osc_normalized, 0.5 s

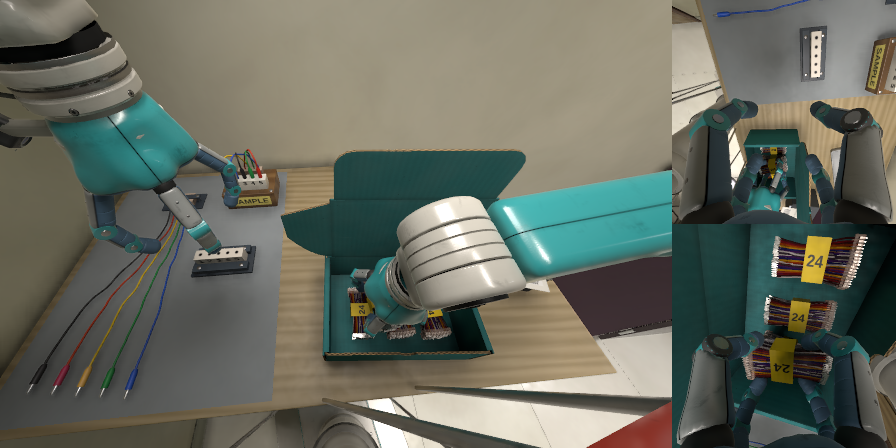R 237 -127 78, 18 2 -98, -64 76 -10, 53, tips 0 -35 123, 32 0 122, 0 31 122, -36 0 123. L 338 85 243, 0 1 -100, 88 47 1, 73, tips 0 43 123, 43 0 124, 0 -43 124, -44 0 123. Base. Head -17 53. Camera 147 -22 438, 57 -18 -80, -30 -95 0

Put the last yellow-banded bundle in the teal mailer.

[0.002, 0.004, -0.166, 0.000, 0.000, 0.000, 0.03, 0.000, -0.114, 0.023, 0.115, 0.019, 0.028, 0.019, 0.102, 0.027, -0.155, 0.019, 0.039, 0.000, 0.000, 0.000, 0.000, 0.000, 0.000, -0.17, 0.000, 0.000, 0.000, 0.000, 0.000, 0.000, 0.000, 0.000, 0.000, 0.000, 0.000, 0.000, 0.000, 0.000, 0.000, 0.000, 0.000]
